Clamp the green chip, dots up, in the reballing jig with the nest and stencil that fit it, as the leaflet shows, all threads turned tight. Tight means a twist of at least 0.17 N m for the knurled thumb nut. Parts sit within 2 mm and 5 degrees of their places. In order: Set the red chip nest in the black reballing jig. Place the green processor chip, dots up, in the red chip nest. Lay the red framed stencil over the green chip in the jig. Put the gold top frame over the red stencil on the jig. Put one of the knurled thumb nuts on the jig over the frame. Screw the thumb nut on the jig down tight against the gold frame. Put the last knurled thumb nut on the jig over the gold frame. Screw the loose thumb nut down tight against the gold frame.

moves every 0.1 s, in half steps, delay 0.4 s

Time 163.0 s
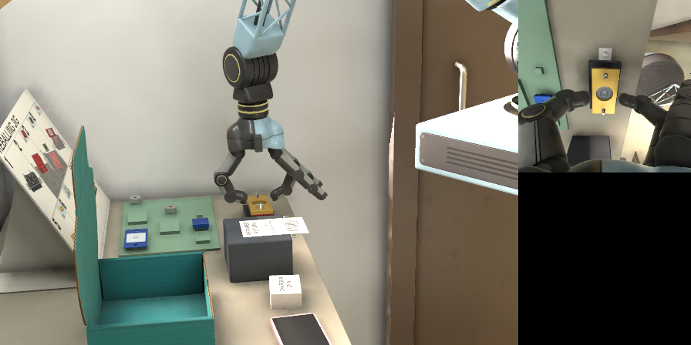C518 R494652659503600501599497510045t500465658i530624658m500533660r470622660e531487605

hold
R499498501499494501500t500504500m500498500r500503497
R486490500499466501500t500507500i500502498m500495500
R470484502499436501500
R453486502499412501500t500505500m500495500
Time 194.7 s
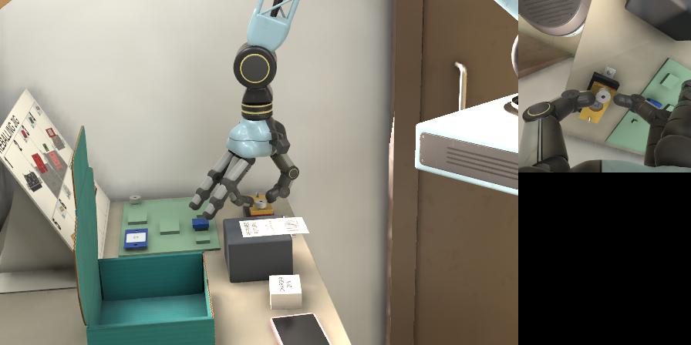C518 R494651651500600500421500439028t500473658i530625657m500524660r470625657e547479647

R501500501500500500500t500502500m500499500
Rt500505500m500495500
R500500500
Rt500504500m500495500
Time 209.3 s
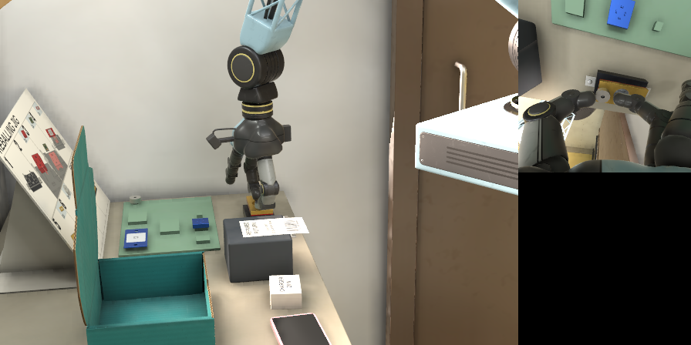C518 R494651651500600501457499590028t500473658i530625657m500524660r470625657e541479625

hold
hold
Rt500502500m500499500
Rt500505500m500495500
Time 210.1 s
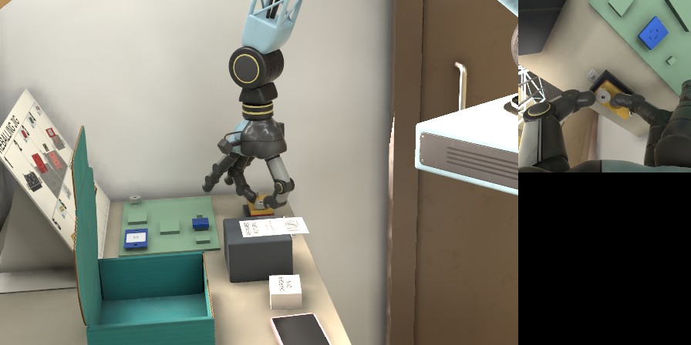C518 R494651651499600500433499574025t500475658i530625657m500523660r470625657e541478628

Rt500501498i500499501m500497498r500499501
Rt500504498i500495504r500495504
R501500499500504500500t500506498i500494505m500496498r500493506
R503500500500538500500t500505499i500492506r500493506
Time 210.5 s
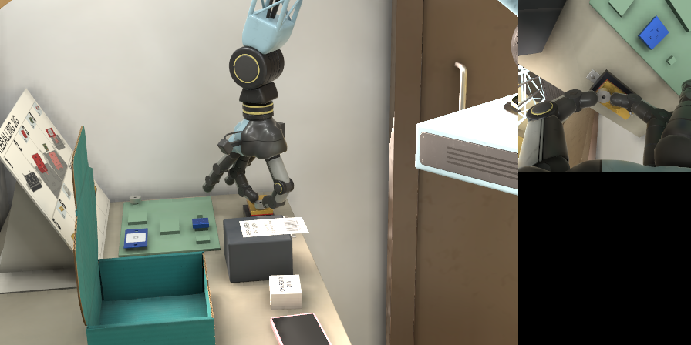C518 R494651651499600500433499574019t500476658i530625657m500518660r470625657e541478628

R501500501500576500500t500504499i500492506r500492506
R501500501500596500500i500492506r500492506
R501500501500600500500i500494505r500493505
R503500500500600500500i500494504r500495504
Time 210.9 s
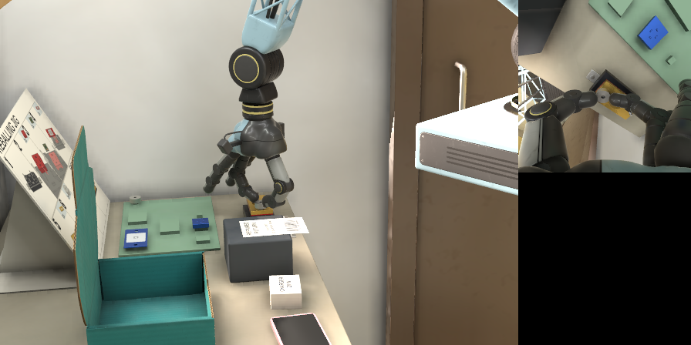C518 R494651651499600500436499577017t500477657i530620661m500517659r470620661e541478626

R503500500500600500500r500497501
R503500500500600500500i500498501r500501499
R503500500500600500500i500502499
R501500499501600499500r500502499
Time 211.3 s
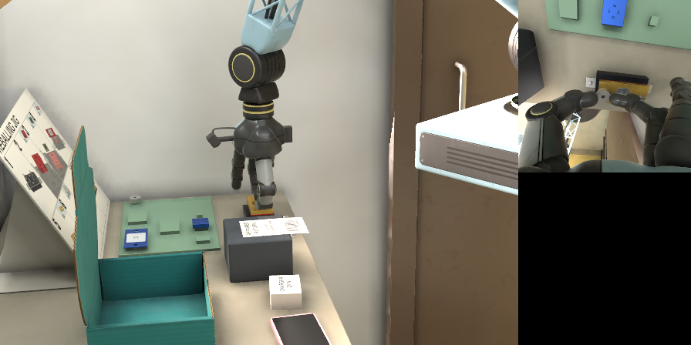C518 R495651651499600500502500600017t500477658i530611667m500517660r470611668e538480617

R501502499501600499500i500503498r500501499
R501502499500600500500t500505498i500501500m500494497r500499500e486526441
R500502500500598500500i500498501m500493497r500498501
R500500500500596500500t500506498i500496502m500492497r500497502
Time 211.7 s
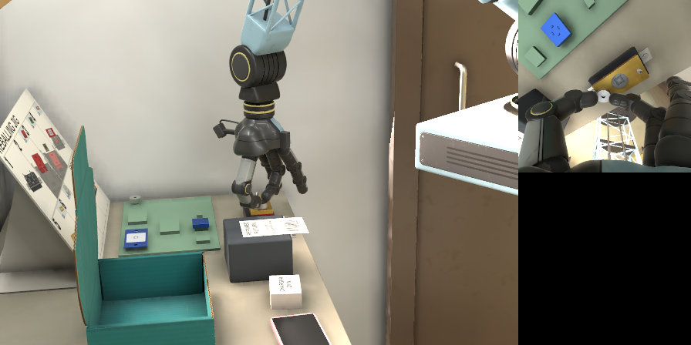C518 R495651651499600500571501571017t500477658i530609668m500517660r470611668e536483605

R500502500501596499500i500497502m500491496r500496503
R500502500501594499500t500507497i500495503m500490495r500495503
R500502500500590500500i500494503m500489495r500494503
R500502500500566500500i500495503m500488494r500494503
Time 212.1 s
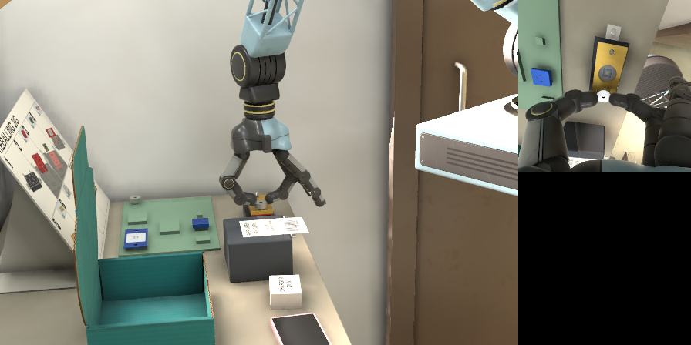C518 R495651651500600500600500504017t500478658i530610669m500517660r470610668e533488594

R500502500500530500500t500508496i500494503r500494503
Ri500494503m500487493r500494503
hold
Ri500496502m500488494r500496502
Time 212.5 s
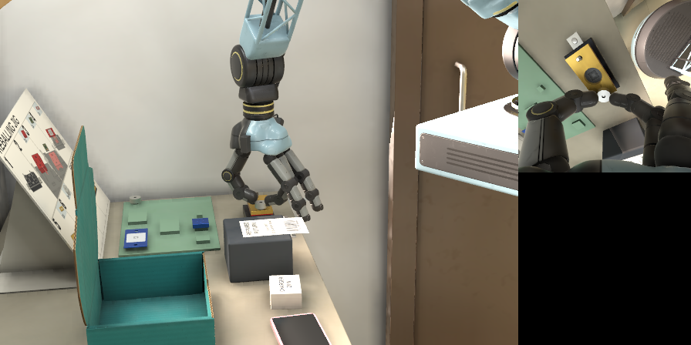C518 R495651650500600499580500440017t500478658i530603672m500517660r470603672e531493584

Rt500504498i500499500m500494497r500499500
Rt500499500i500502499m500499500r500502499
Rm500501500
hold
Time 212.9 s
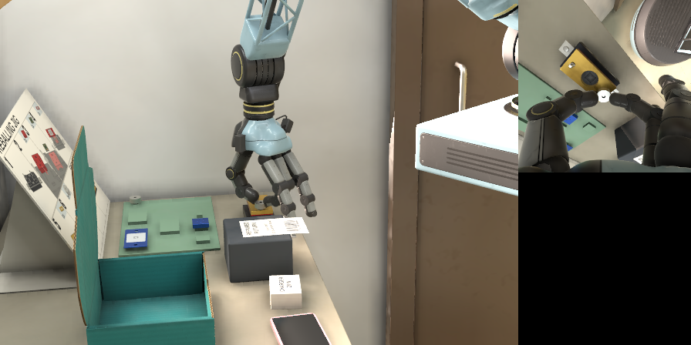C518 R495651650500600500575500434017t500478658i530596675m500517660r470596675e531493584

Rt500498500m500502500
Rt500497500m500503500
Rt500495500i500504498m500507500r500504498
Rt500497500i500514492m500505500r500514492
Ri500516490r500516490
Ri500516489r500516490
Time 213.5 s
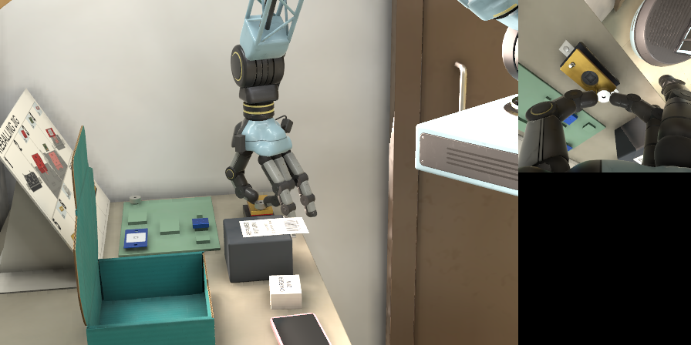C518 R495651650500600500576500435019t500477658i530599674m500519660r470598674e531493584

R501498501500476500500i500513490r500512491
R501498501500440500500i500509493r500509493e506484523
R501496501500416500500t500501500i500506495r500504496
R501498501500408500500r500503497
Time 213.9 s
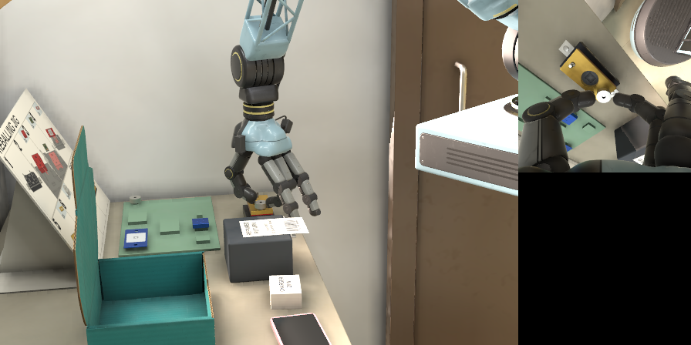C518 R495651650500600500576500435028t500473658i530614665m500524660r470615665e531493584

R500500503500404500500r500505496
R500500503500402500500
R500500503500402500500r500505496
R501506501500402500500r500504496
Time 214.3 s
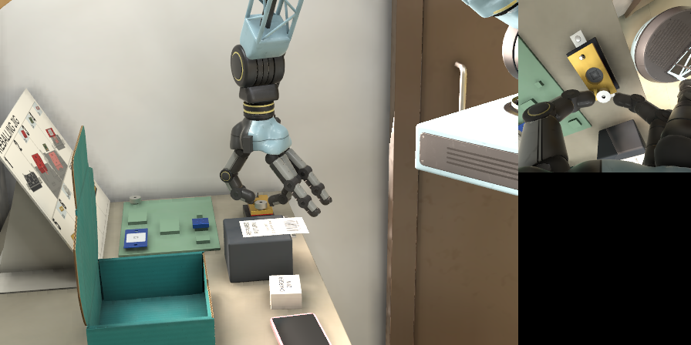C518 R495651651500600500597500476028t500473658i530623658m500524660r470620661e533489591

R500514500500406500500r500502498
R500512500500438500500
R500506500
R500500500499498501500
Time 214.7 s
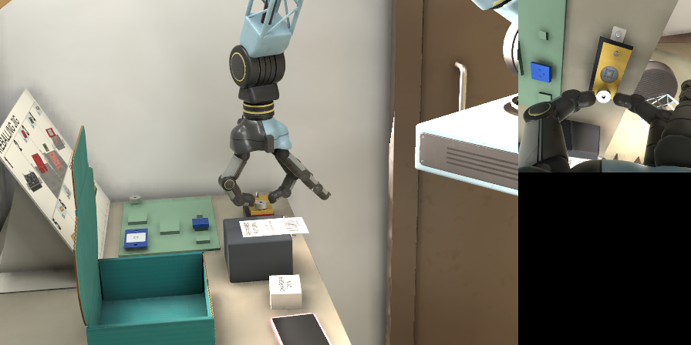C518 R495651651500600500588500548027t500474658i530624657m500524660r470623659e535484603

hold
hold
Rm500499500
Rm500495500
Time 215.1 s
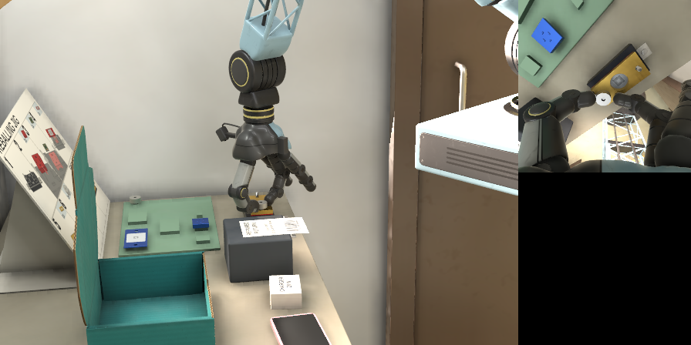C518 R495653651500600500564500576027t500474658i530624657m500524660r470624657e535484608

hold
Rm500495500
Rm500495500
Rm500498500
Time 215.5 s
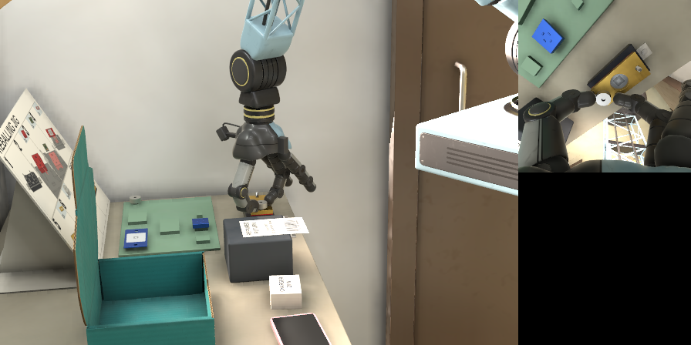C518 R495653651499600500565500576027t500474658i530624657m500524660r470625657e535483609

Rt500505498i500498502m500492496r500498502
Rt500511494i500494505m500484490r500493506
Rt500516492i500493506m500476485
Ri500492506r500492506
Rt500516492i500492506m500476486r500492506
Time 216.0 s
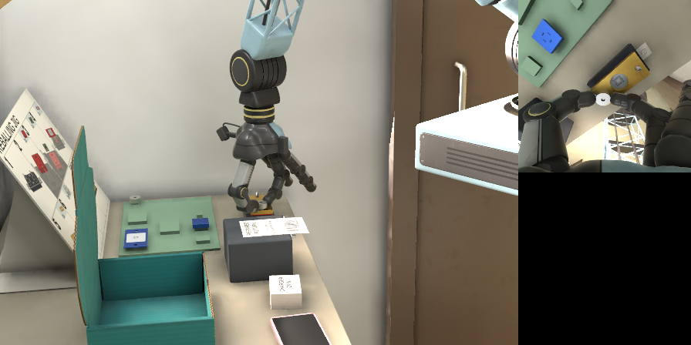C518 R495653651499600500565501576022t500474658i530624657m500518661r470625657e535483609

Ri500492506r500492506
R500498500500502500500i500492505r500492505
R501498501500516500500i500492505r500492505
R501498501500536500500i500492505r500492505e494510472
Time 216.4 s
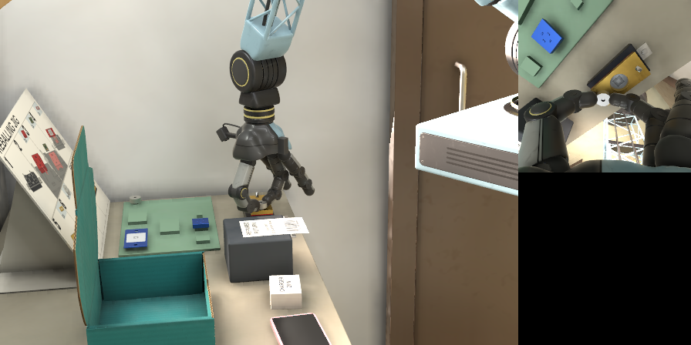C518 R495653651499600500565501576017t500476657i530616664m500517659r470616664e535483609

R501498499500552500500t500515492i500492505r500492505
R501498499500564500500i500492504r500493504
R500500500500562500500
R500500500500556500500i500496502
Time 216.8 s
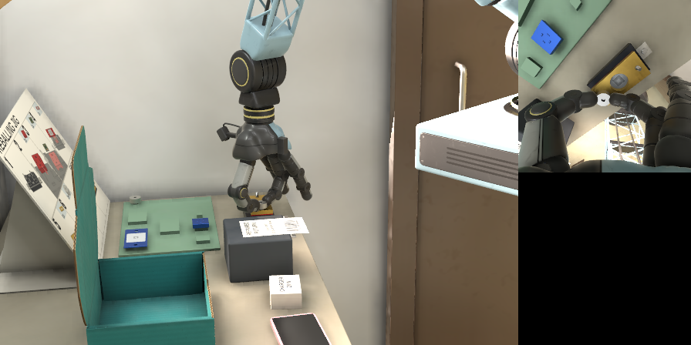C518 R495653651499600500574501567017t500477657i530605671m500517659r470605671e534484606

R501498499500550500500i500496502
R500498500500544500500
R500500500500540500500
R500500500500538500500
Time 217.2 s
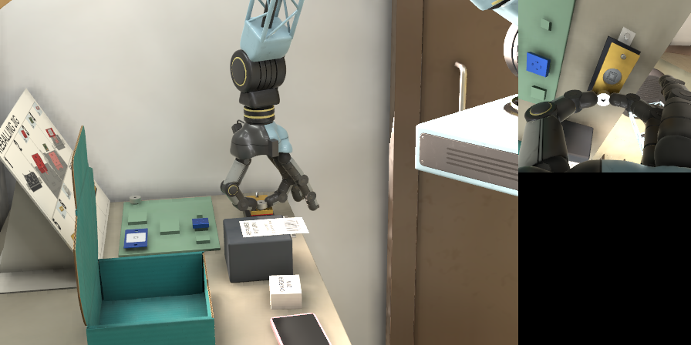C518 R495653651500600500594500534017t500477657i530598675m500517659r470599675e533487599

R500498500500536500500
R500498500500534500500
R500500500500522500500
hold
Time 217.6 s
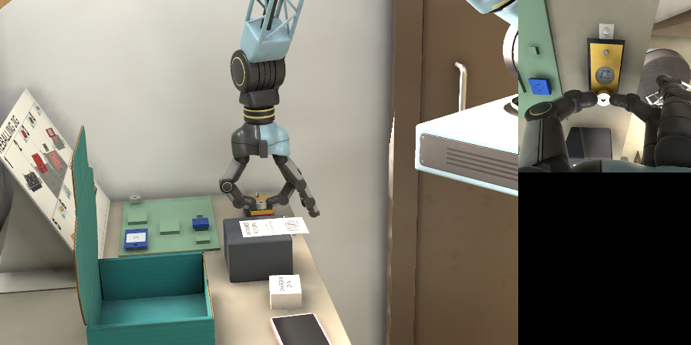C518 R495653651500600500600500499017t500477657i530594677m500517659r470599675e532489595

hold
Rt500512494m500480489r500499500
Rt500505498m500492497
R500498500500504500500t500499500m500499500r500501500
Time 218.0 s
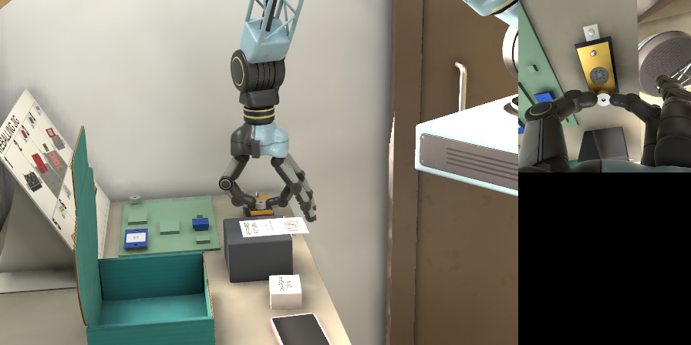C518 R495653651500600500599500484018t500477657i530594677m500517660r470599675e531490592

Rm500499500r500501500
Rm500500499
Rt500499499m500500499
Rt500498499m500501499
Rt500495499m500503499
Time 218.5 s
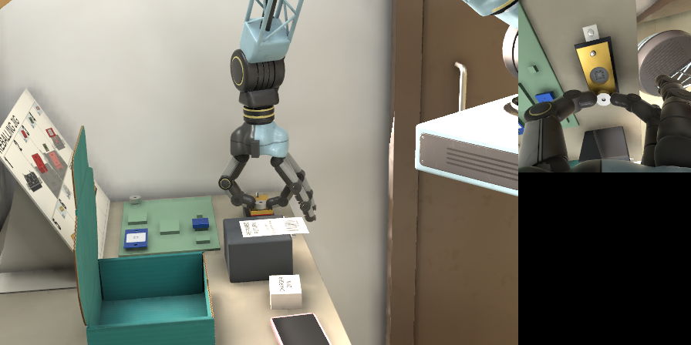C518 R495653651500600500599500483021t500475658i530594677m500519661r470599675e531490592

hold
Rt500498500
Rt500501501i500513493m500503501r500511494
R501490501t500502501i500517491r500518488
R501478501t500502501i500517490r500517488
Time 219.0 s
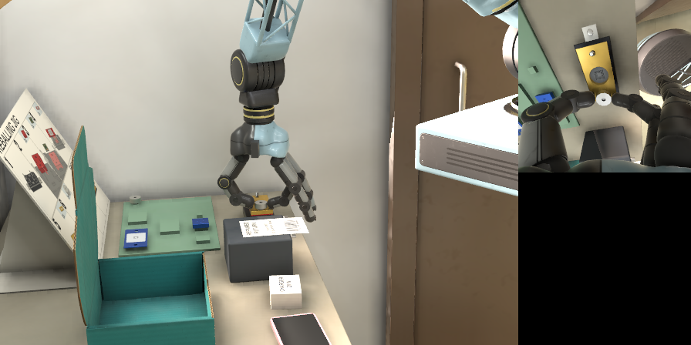C518 R495653651500600500598500483029t500471657i530594677m500522659r470599675e531490592

R501472499i500516489r500508493
R501478499i500514490r500507494
R500488500t500501500i500510492
Ri500505495
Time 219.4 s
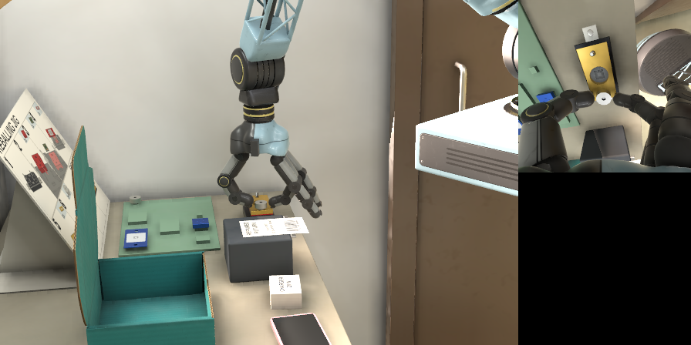C518 R495650651500600500599500483029t500472658i530611667m500525660r470612667e533489592

R500498500i500502498r500507495
Ri500505496
R499498501t500501500i500504496m500498500r500511491
R486492509503498500500m500498499
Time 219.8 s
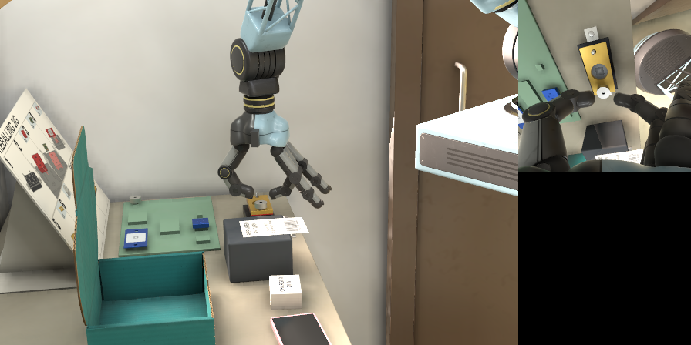C518 R495648651500600500598500483029t500473658i530621661m500525660r470613667e535487591

R470484516508496500500t500504498i500497502m500493497r500504496
R445486527513496499500t500502500i500501499m500499500r500503497
R422492539517494497500t500502499i500499501m500496499r500501499
R410498546520494497500t500499501i500502499m500502501r500502498e457566458
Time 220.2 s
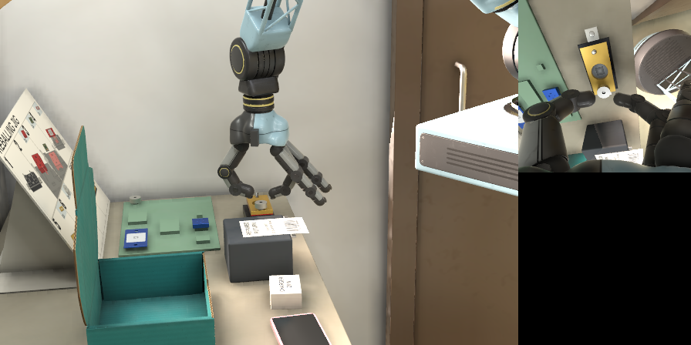C518 R494647651500600501599500483027t500474658i530624657m500524660r470622660e535487590

R407500548521494498500t500500501e455572461
R407500548521492498500m500502501
R405502550521492498500
R403502550521494498500
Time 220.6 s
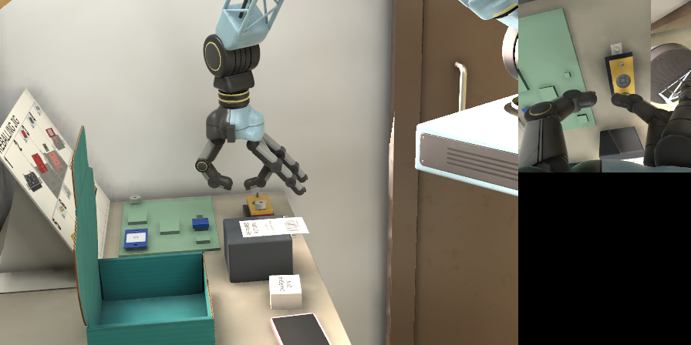C518 R479645659502599512599500487021t500476657i530624658m500520659r470624657e528497583

R404500549523494500500
R405500550523492500500
R405502550521492498500
R405508550521494498500
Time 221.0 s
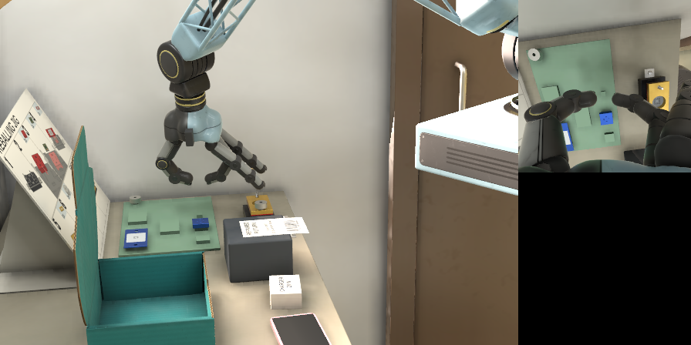C518 R456645672503596528600499493023t500476658i530625657m500522660r470624657e519513578

R413516546520494497500
R435528534516494499500
R459538524
R480536511
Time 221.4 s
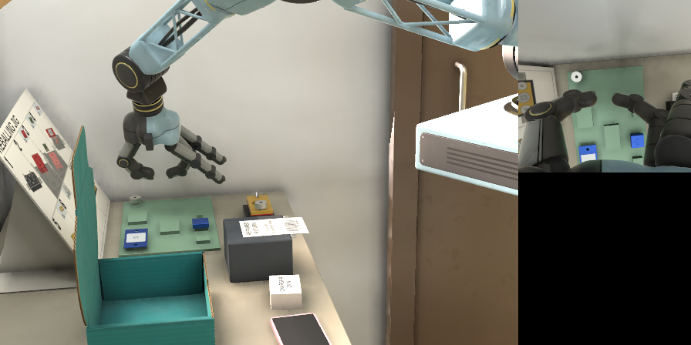C518 R436646683505590543600496497023t500476658i530625657m500522660r470624657e510532579

R493526507
R500514500501500501500
hold
hold
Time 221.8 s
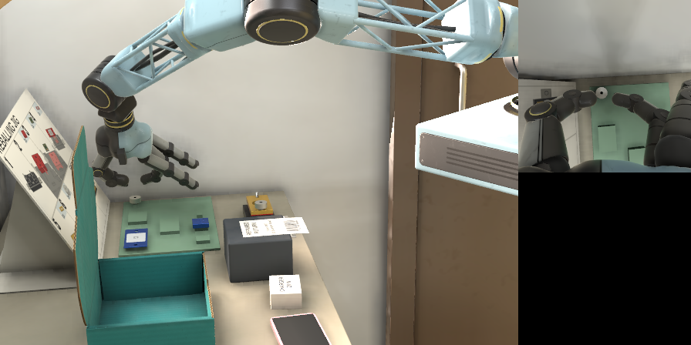C518 R428653687505588547600495499023t500476658i530625657m500522660r470624657e505545583

hold
hold
R501508501
R501518501
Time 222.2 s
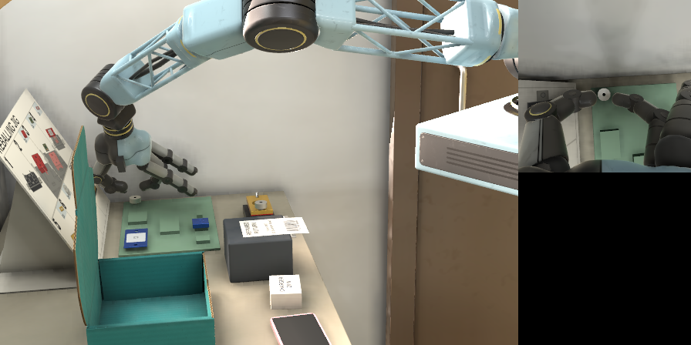C518 R428654687504588548600496499023t500476658i530625657m500522660r470624657e504547583

R501520501
R501516499
R503514500
R503510500
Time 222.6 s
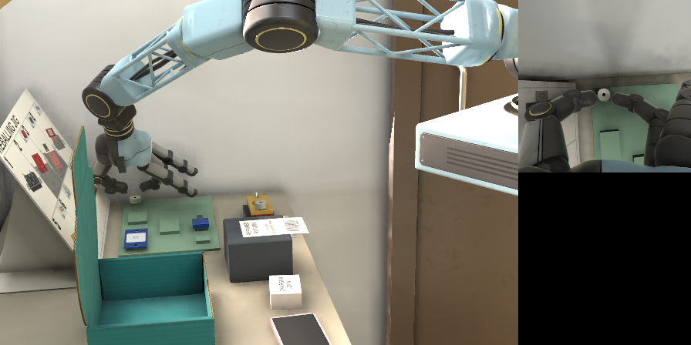C518 R428656687504588548600496499023t500476658i530625657m500522660r470624657e504548583

R501506501
hold
hold
hold
